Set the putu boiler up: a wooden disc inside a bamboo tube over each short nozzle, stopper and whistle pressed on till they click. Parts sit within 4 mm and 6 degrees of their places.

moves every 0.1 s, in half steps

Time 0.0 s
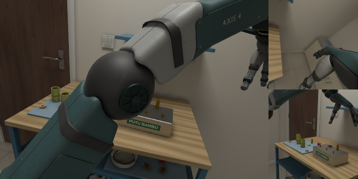C522 R592529353500600499589500546096t515488623i521606624m504606625e499522303

hold
Rm500498500
Ri498500500m500481499
Ri496500500m500456485
Ri495500500m501444462
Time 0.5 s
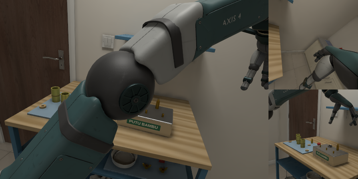C522 R592529353500600499589500546092t515488623i519606624m504585623e499522303

Rm502458456
Ri498500500m502481468
hold
Rm501498493
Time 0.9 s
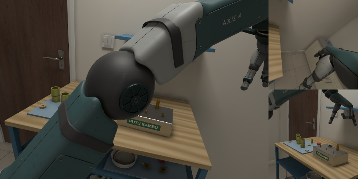C522 R592530353500600499589500546071t515488623i516605624m506544579e499522303

Rt500501500i499499500m500500495
R496502502t500511501i499489501
R488506505t500514501
R473514514503498500500t500514499i500485496
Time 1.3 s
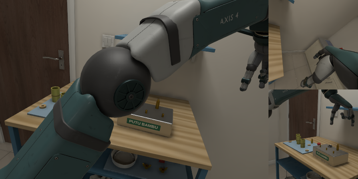C522 R591530354500600499589500546058t515497624i515596625m506544575e497521302

R455522523503496500500t500511493i500487489
R438530532504494501500t500513486i501486483
R424538539506494502500t500511485i501490487
R416542542507494504500t500505491i501497493
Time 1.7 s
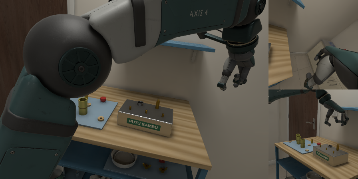C522 R579537360500600502587499549033t516513612i516578609m506544574e483513298

R412542544509494502500i500501500
R412544544510496503500t501511496i501492497m500500498
R414544546509496505500t501503497i500498499m500499500
R414546546509496505500t501512497i502488495m500500498
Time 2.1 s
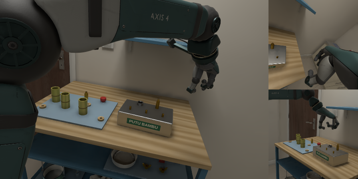C522 R558547370497599510585497552023t516520606i517573607m506543574e469508292

R414546546511496506500t500497500i500503501m500500501
R414546546511496506500
R415548547511494506500
R415550547511494506500
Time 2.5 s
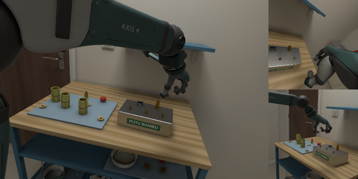C522 R542556378493598516584497555026t516519607i517575608m506544574e461506287

R414548546511494509500
R414546546511494509500
R414546546511494509500
R412544547511494509500
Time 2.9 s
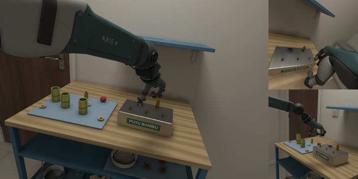C522 R522568389487596524581497558027t516518607i517576608m506544574e457506285

R409542547509492508500
R411542546508490509500
R411542546508490509500
R409544547508490509500
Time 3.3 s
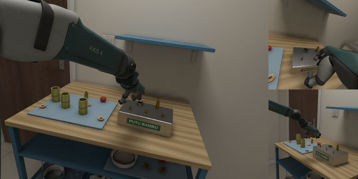C522 R503577398479593529577498564027t516518607i517576608m506544574e457506285

R409544547508490509500
R414544546506490508500
R418548544505488507500
R431550539503490505500
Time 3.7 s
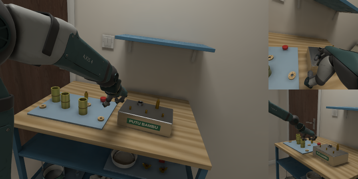C522 R485587407472591530572499570027t516518607i517576608m506544574e457506290

R448550532503494505500
R467538522502496504500
R480526512
R489514507
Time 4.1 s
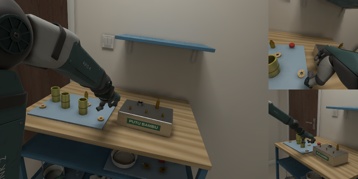C522 R479594411469590530570500572027t516518607i517576608m506544574e458507297

R496506502
hold
hold
R500500500
R497508500500500500500
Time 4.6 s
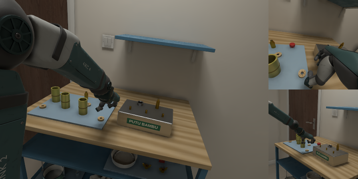C522 R479595412469590530570500572027t516518607i517576608m506544574e458507297

R494520501
R489538504500498500500
R485552509500496500500
R481554513500496500500
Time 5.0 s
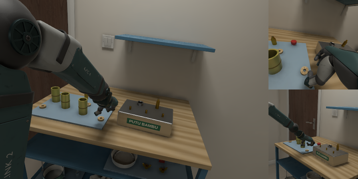C522 R477601412468590530569500572027t516518607i517576608m506544574e459508301

R480552515500496500500
R484544513500496500500
R488536511
R491522508500498500500
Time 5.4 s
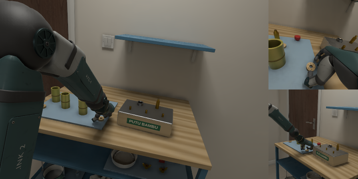C522 R474611415467590529567500574027t516518607i517576608m506544574e460511309

R493514505
hold
hold
hold
Rt500505500i500495500
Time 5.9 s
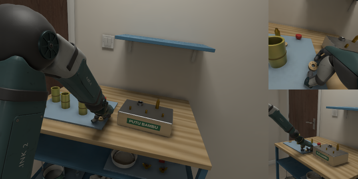C522 R472614416467590529566500575027t516518607i517576608m506544574e460511310

hold
Ri500495500
Ri501495500
Ri501495500
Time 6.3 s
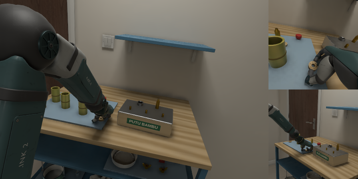C522 R472614416467590529566500575020t516522607i517571608m506544574e460511310

Rt501501500i501495500
Rt500499500i500499500
Rt500502499i500498499m500500499
Rt500505498i500496498m500500497
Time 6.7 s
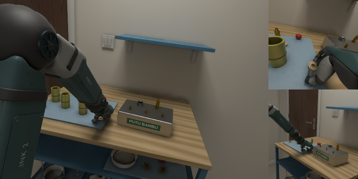C522 R472614416467590529566500575018t517522607i517567608m506544574e460511310

Rt501507497i501494497
R500498500t500506498m500500497
R500490500t500507498i501492497m500500497
R502476501m500500497
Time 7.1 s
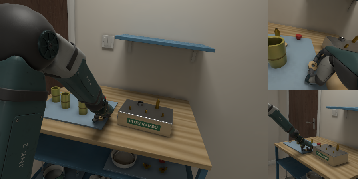C522 R472613416467590528566501575016t517525606i517567607m506544570e460511310

R507456501m500500497
R517436504501504498500t501506498m500500497
R539424509500508500500
R560422513500512500500m500500497
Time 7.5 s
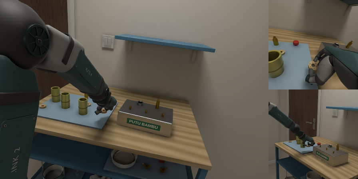C522 R477600417468590530568500573016t517525607i517567608m506544567e460509304

R578432512500514500500
R590446510500516500500m500500497
R596466506500518500500
R592484501500516500500
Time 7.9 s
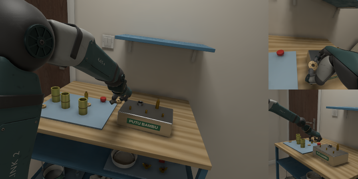C522 R495589420471590533576500564016t517525607i517567608m506544564e462509304

R575498497501514498500m500501499
R556508494501510498500
R534514497
R515514497500502500500
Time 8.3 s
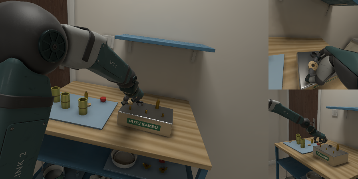C522 R507590419474590536581500559016t517525607i517567608m506545563e466511306

R507510498
hold
R500500500500500500500
hold
R500500500
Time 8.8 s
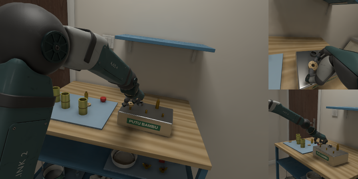C522 R507591419474590536581500558016t517525607i517567608m506545563e466511307

R501502498499502502500
R501504498
R500508500499502502500
R498510499
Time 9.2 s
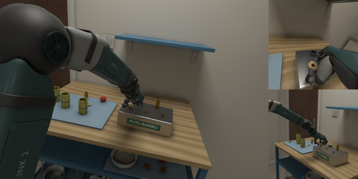C522 R507592419474590535582501557016t517525607i517567608m506545563e466511307

R498512499
R500510500
R500512500
R500512500500500500500
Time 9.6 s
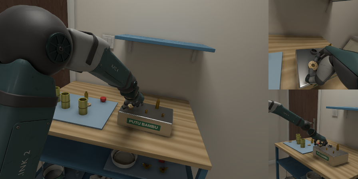C522 R507595419474590535582502557016t517525607i517567608m506545563e467511308

R500512500
R500512500t499506497
R500510500
hold
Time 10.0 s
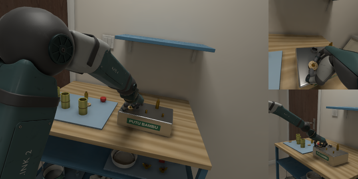C522 R507597419474590535582502557016t516525607i517567608m506545563e467512309

hold
Rt500504498i501494498
Rt500501500i500499500
Rt500498500i500501500
Rt500496500i500504500
Rt499495500i499504500
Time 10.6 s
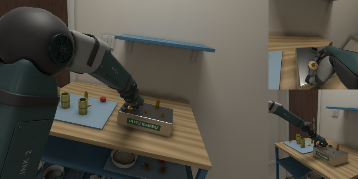C522 R507597419474590535582502557018t516524607i517568608m506545563e467512309

hold
Rt500499500i500502500m500499505
Rm500498507
R500496500m500498508
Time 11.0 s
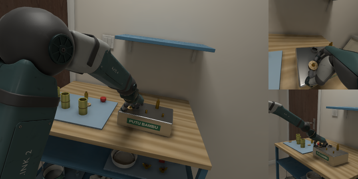C522 R507597419474590535582502557023t516520607i517572608m506544565e467512309

R500486500m500500506
R500472500m500501505
R500456500
R501446498
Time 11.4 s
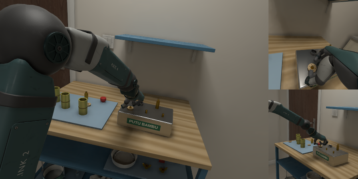C522 R507591419473590535582502557022t516521607i517573608m506544574e466511307

R500454500
R500472500
R500486500
hold
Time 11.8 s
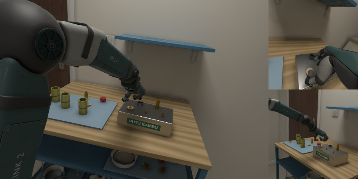C522 R507584419474590535582502557023t516521607i517573608m506544574e465510305

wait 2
Ri500501500
Rt501497505i499505507m500500506
Rt502488514i501517515m499508527
Rt502476517i504526516m499533546
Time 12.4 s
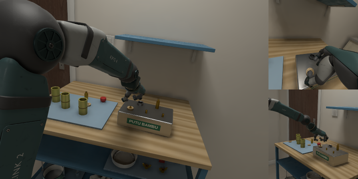C522 R507584419474590535582502557030t517517612i516580616m506544583e465510305

Rt500473511i506523509m500555543
Rt498479503i504514501m501548524
Rt497489499i504507499m501535505
hold
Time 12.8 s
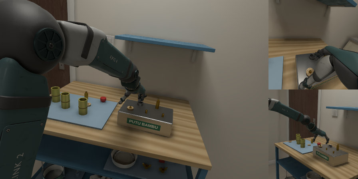C522 R507584419474590535582502557096t516489623i522604624m506598626e465510305

hold
Rm500503500
R496500502t500512501i500492501m500490500
R489500504500498500500t500511501i500488501m500487500
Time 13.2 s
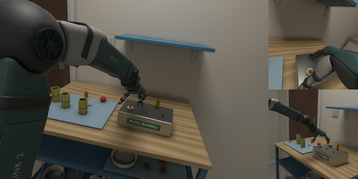C522 R507584419473590535582502557096t515490624i524604625m506604625e465510305

R475500508502496501500t500514501i500486501m500488500
R453500513502492501500t500512500i500488500m500488500
R432498520503488503500t500511500i500488500m500489500
R413498527504486501500t500504500i500499500m500497500
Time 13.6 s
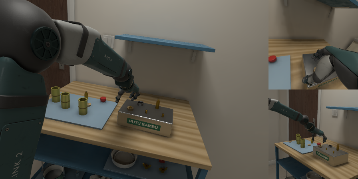C522 R498584422471589535579501562065t515507624i524587625m506587625e463510305

R399498531506484502500t500501500i500499500m500499500
R394498532506484505500t500502500i500499500m500499500
R392498531506484505500t500508500i500494500m500495500
R392500531506486505500t500501500i500499500m500499500
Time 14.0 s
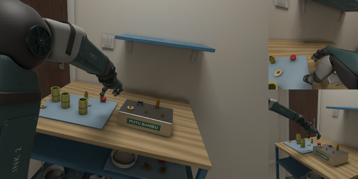C522 R476584428465587535571500571059t515510625i524585626m506585625e459510306

R391502532506486508500t500502500i500499500m500498500
R391502532506486508500t500498500
R391500532508486506500i500499500
R391498532508486506500
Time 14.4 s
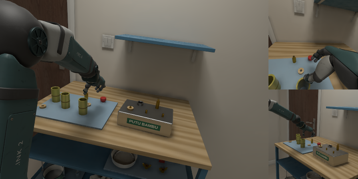C522 R456584434458584535564500577057t515511625i524584626m506583625e456511309

R392498531505486507500
R392498531505486507500
R392498531505486507500
R393498529505486507500
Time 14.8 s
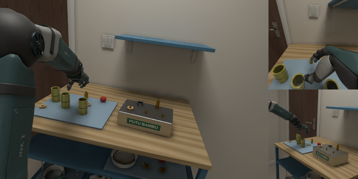C522 R431583441450580533555500584057t515511625i524583626m506583625e451513315

R402502528503488505500
R417510525503490505500
R437516520502492504500
R459516513
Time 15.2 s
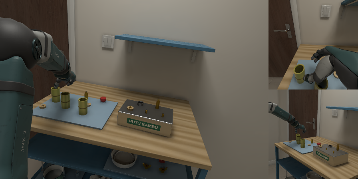C522 R413585446445578530548500588057t515511625i524583626m506583625e446517322

R479512506502498501500
R492506504
R497502500
hold
